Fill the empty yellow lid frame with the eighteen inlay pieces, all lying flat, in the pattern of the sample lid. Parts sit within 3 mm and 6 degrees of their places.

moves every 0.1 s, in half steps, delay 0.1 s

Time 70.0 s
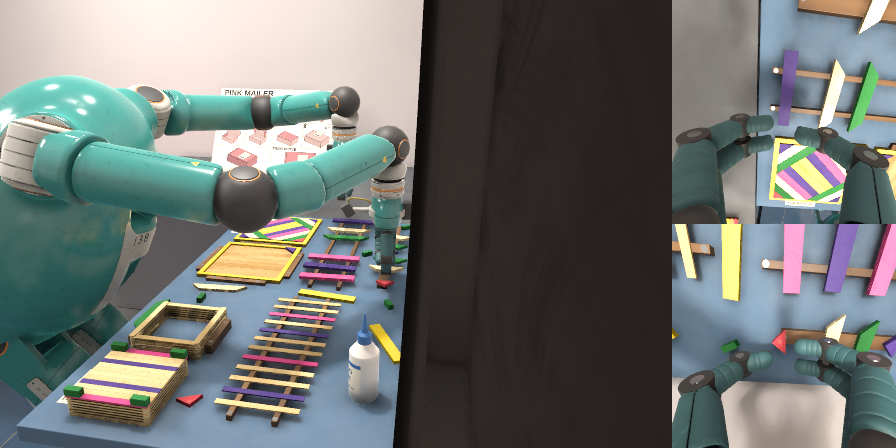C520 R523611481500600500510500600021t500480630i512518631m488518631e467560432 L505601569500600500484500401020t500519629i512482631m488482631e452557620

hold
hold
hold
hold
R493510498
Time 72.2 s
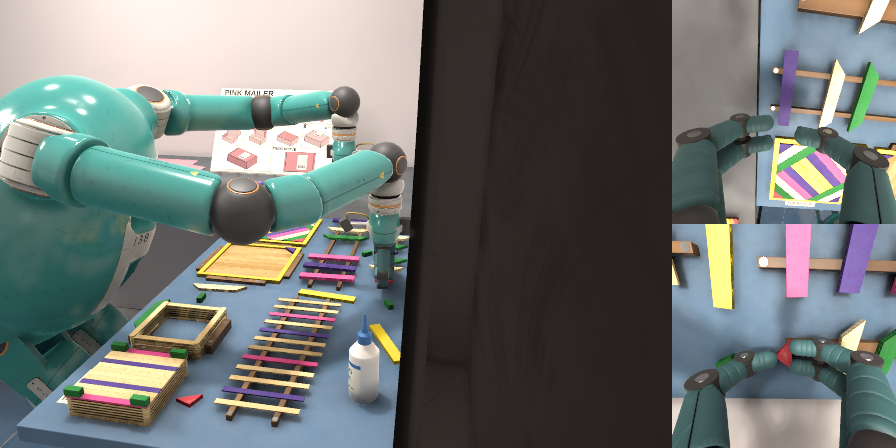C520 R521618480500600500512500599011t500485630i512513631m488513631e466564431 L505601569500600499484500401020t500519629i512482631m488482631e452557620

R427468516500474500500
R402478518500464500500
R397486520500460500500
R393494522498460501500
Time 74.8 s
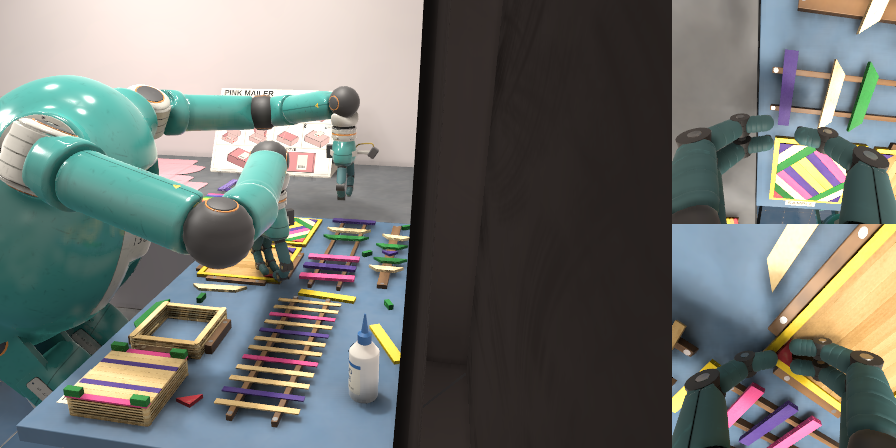C520 R469619491499600500446500584011t500485630i512513631m488513631e460567417 L505601569500600499484500401020t500519629i512482631m488482631e452557620

Rt500503498i500497499m500497499
Rt500501500i500499500m500499500
Rt500499500i500501500m500501500
Rt500497500i500502500m500502500
Rt500496500i500504500m500504500
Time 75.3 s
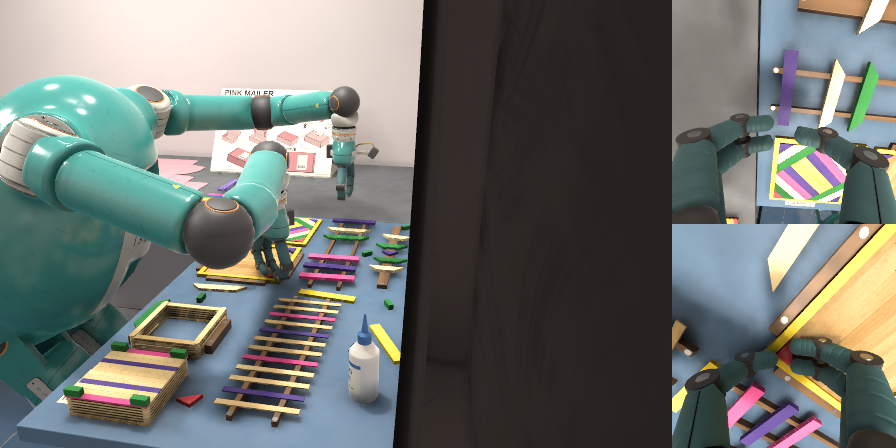C520 R469619491499600500446500584012t500485630i512514632m488514632e460567417 L505601569500600499484500401020t500519629i512482631m488482631e452557620

Rt500496500i500504500m500504500
hold
Ri500502500m500502500
Ri500501499m500501499
Rm500500499
R503498501500502500500t500501500
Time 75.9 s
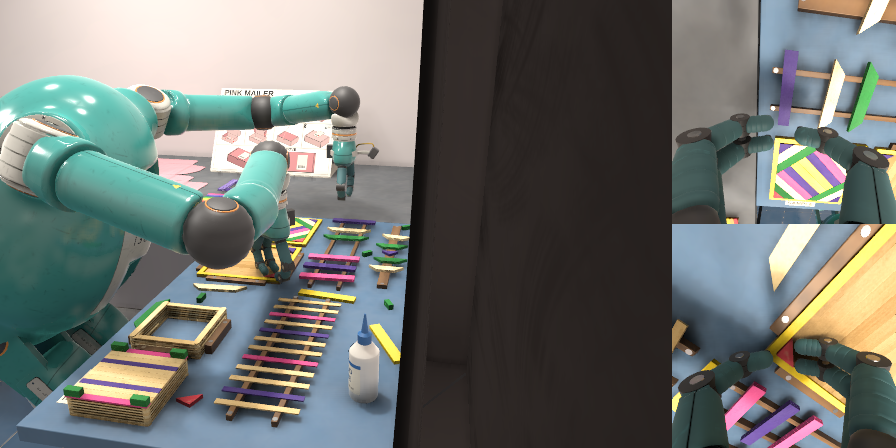C520 R469619491499600499446500584021t500480630i512518631m488518632e460567417 L505601569500600500484500401020t500519629i512482631m488482631e452557620

R512486504500504500500t500501500
R526474508500510500500
R559470517500522500500
R591472527500534500500
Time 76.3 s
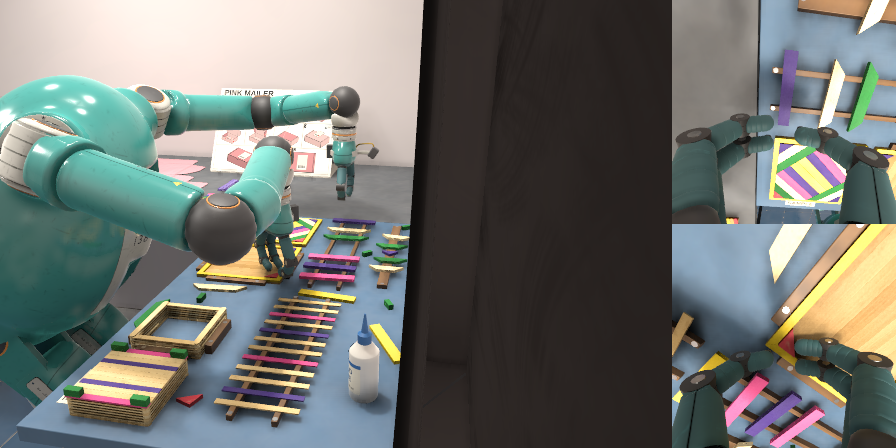C520 R472616491499600499449500586020t500481630i512518631m488518631e461565418 L505601569500600500484500401020t500519629i512482631m488482631e452557620

R607480532502540499500
R612486532501542497500
R612492532499542498500
R612496532499542498500
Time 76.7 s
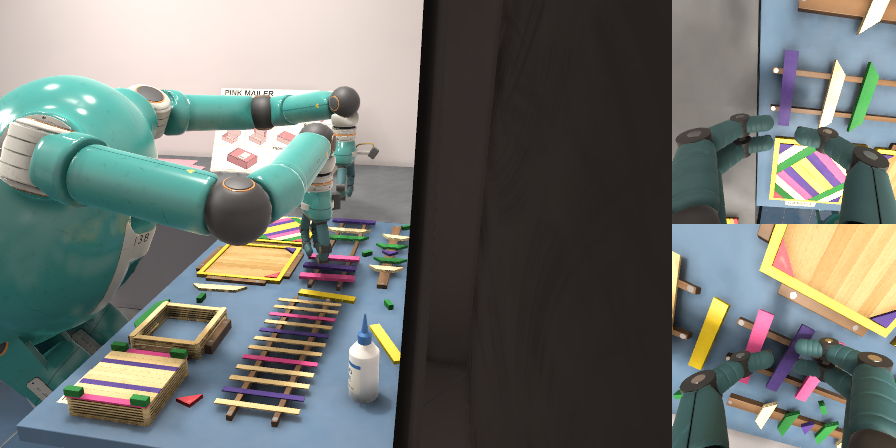C520 R493612498499600500475500597020t500481630i512519631m488518631e466562429 L505601569500600500484500401020t500519629i512482631m488482631e452557620

R609502531501540497500
R609506531501540497500
R592508526501534497500
R571510521501526496500
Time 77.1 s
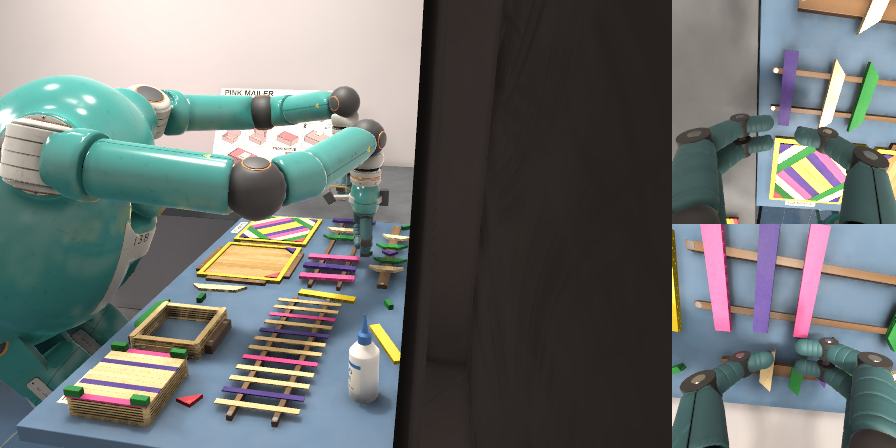C520 R517612504499600500505500600020t500481630i512519631m488518631e469559447 L505601569500600500484500401020t500519629i512482631m488482631e452557620

R545510513501516496500
R521510505499508498500
R509506501
hold
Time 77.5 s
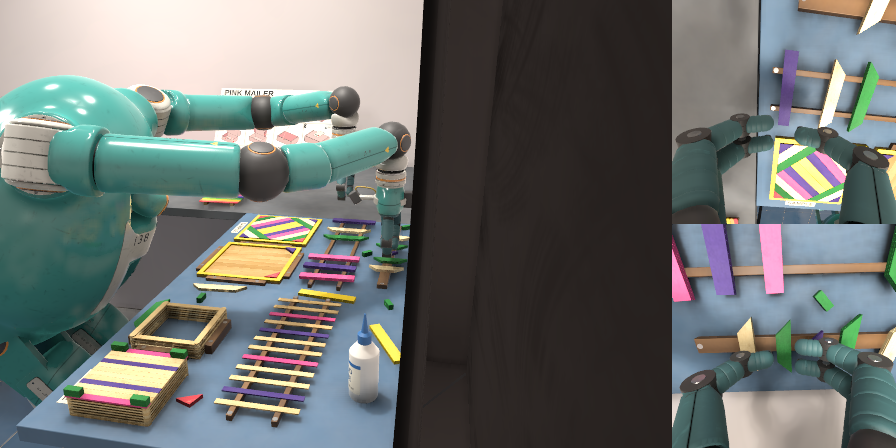C520 R527614507499600500518500598020t500481630i512519631m488518631e469557460 L505601569500600500484500401020t500519629i512482631m488482631e452557620

R500500500
hold
hold
hold
